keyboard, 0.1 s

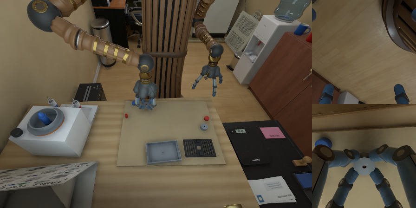R -34 664 565, 0 100 0, 68 0 -73, 33, tips 0 -24 178, 25 0 179, 0 28 178, -27 0 178. L 423 741 841, 11 99 0, -97 10 -22, 195, tips 0 110 179, 110 0 179, 0 -110 179, -110 0 179. Base. Camera 1492, 3 76 65, 100 -4 0

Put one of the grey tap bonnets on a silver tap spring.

R> a14 r13 s4 x15
